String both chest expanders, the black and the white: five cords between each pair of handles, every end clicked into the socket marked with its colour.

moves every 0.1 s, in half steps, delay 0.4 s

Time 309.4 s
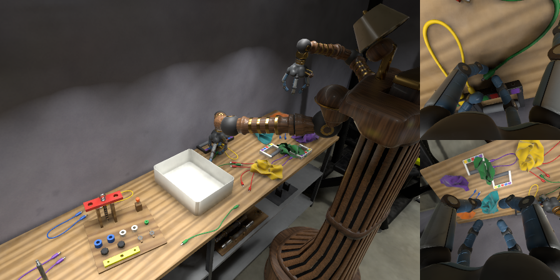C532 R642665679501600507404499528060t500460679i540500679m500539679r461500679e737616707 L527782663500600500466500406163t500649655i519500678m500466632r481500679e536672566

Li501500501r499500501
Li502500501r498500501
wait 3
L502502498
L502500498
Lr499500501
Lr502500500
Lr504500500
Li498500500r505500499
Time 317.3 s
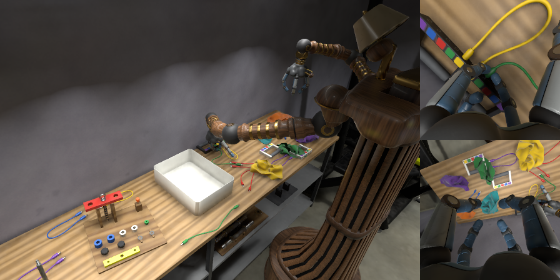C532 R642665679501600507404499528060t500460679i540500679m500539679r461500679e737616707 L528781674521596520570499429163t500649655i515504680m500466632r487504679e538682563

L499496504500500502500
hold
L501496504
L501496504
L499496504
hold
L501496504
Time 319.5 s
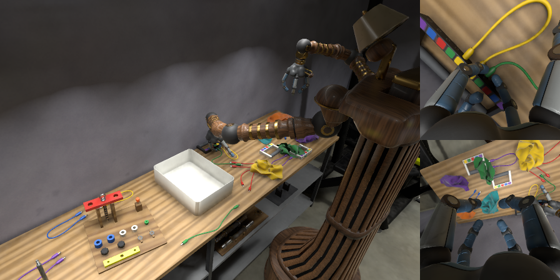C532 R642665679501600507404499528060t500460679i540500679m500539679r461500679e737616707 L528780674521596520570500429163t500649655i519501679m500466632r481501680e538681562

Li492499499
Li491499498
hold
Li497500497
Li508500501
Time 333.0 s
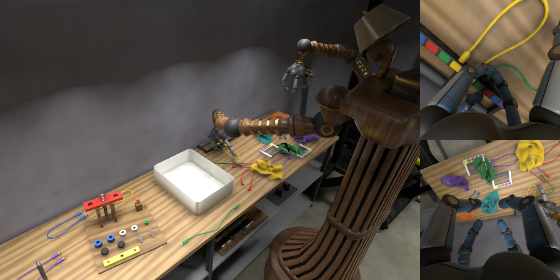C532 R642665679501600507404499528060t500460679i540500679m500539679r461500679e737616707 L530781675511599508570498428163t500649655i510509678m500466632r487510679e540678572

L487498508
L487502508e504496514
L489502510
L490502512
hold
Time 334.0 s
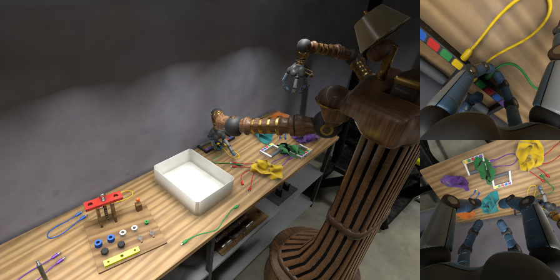C532 R642665679501600507404499528060t500460679i540500679m500539679r461500679e737616707 L529781676511599507570498428163t500649655i510512678m500466632r487512678e541677574

hold
L504502497
hold
hold
Li505500500r497500500
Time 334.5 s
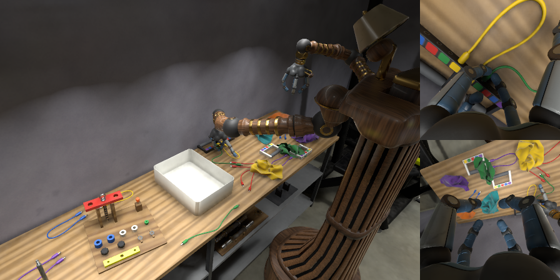C532 R642665680501600507404499528060t500460679i540500679m500539679r461500679e737616707 L532781674510599509570499428163t500649655i510502678m500466632r487501679e539677570

Li508500501r494500500
Lr492500501
Li508500501r492500501
Li508499501r499500501
L502498498r504500500
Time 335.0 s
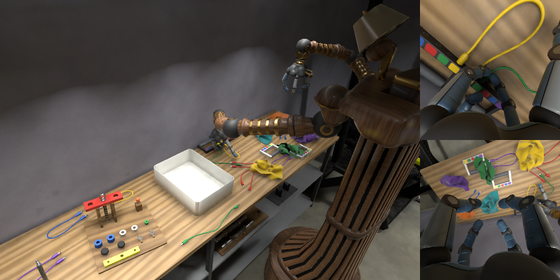C532 R642665679501600507404499528060t500460679i540500679m500539679r461500679e737616707 L532781673510599509570499428163t500649655i511500678m500466632r487500679e538677569

Li504498502r508500499
Li498498501r508500499
Li492497499r504500499
Li492497499r499500500
Li492498499r497500500
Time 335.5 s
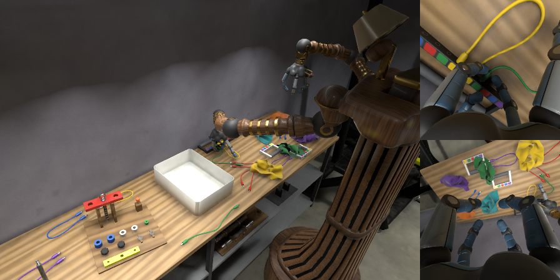C532 R642665679501600507404499528060t500460679i540500679m500539679r461500679e737616707 L532781673510599509570500428163t500649655i519501678m500466632r481500679e538677569

Li493500499r496500500
Li495501498r496500500
Li498502498
Li504503499r501500500
L503498495i508503501r504500500
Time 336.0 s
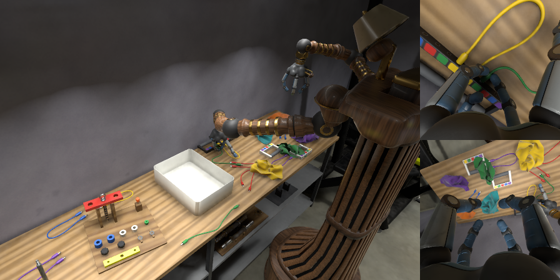C532 R642665679501600507404499528060t500460679i540500679m500539679r461500679e737616707 L532781674510599509570500428163t500649655i514499679m500466632r485500679e538677569

L507498493i508501501r505500500
L509498493i503499501r507500499
L509500495i499498501r502500499
Lr499500500
L504498497r495500500
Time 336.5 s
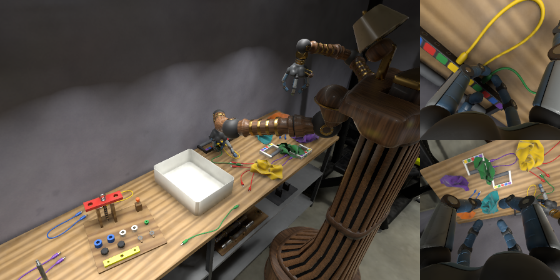C532 R642665679501600507404499528060t500460679i540500679m500539679r461500679e737616707 L532781673510599509570500428163t500649655i514502677m500466632r483500679e538677568

Li499500500
hold
Li492500499r508500499
Li490500497
Lr509500498
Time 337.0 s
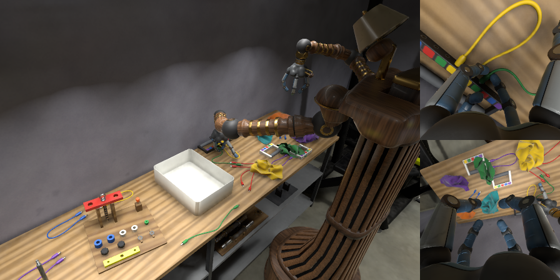C532 R642665679501600507404499528060t500460679i540500679m500539679r461500679e737616707 L533781672510599509570500428163t500649655i516500679m500466632r485500679e538677567

Li487500493r512500495
Li485500491r514500492
Li484500490r516500491
Li483500490r517500490
hold
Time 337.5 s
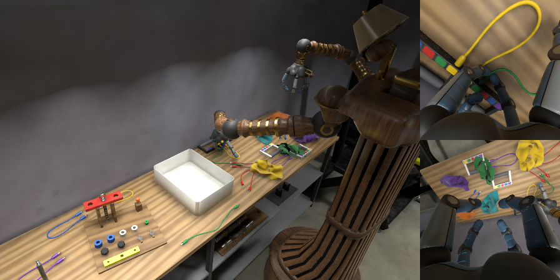C532 R642665679501600507404499528060t500460679i540500679m500539679r461500679e737616707 L533781672510599509570500428163t500649655i511500679m500466632r488500679e538677567

hold
hold
L498498502
L495498507
L493498507
L493498507
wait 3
Li485496491r515496491
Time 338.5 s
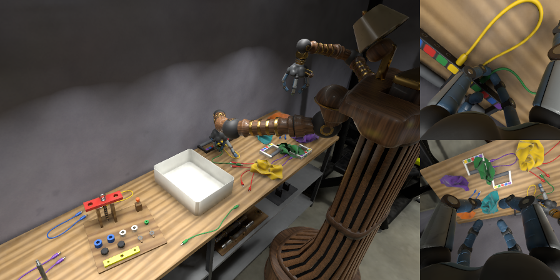C532 R642665679501600507404499528060t500460679i540500679m500539679r461500679e737616707 L532781673510599509570499428163t500649655i511502679m500466632r489502679e539677569

Li484496490r516496490
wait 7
L495496505
L491496509
L488496512
L484496515
L482496515e510496525
L484496513
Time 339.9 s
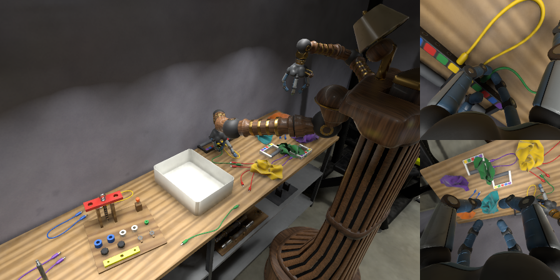C532 R642665679501600507404499528060t500460679i540500679m500539679r461500679e737616707 L532781674510599508570499428163t500649655i511505679m500466632r488505679e539677570

L487494510
L487494510
L487494508
hold
L489496508
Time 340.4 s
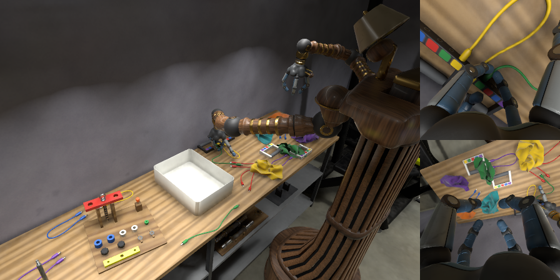C532 R642665679501600507404499528060t500460679i540500679m500539679r461500679e737616707 L530781676510599508570498428163t500649655i511511678m500466632r488511678e540677573

L489498508
hold
L491500509
L491498509
L493496507
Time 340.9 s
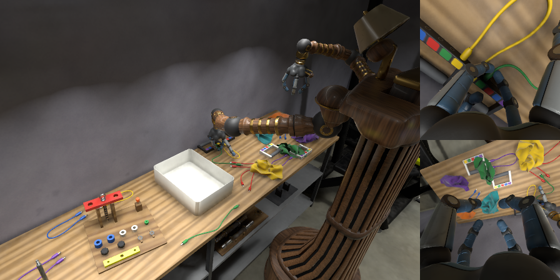C532 R642665679501600507404499528060t500460679i540500679m500539679r461500679e737616707 L529781676511599508570498428163t500649655i511512678m500466632r488512678e541677573

L498496500
L507498493
L512498486
L514498486i483493490r517494490
L509498491i482498489r518499489
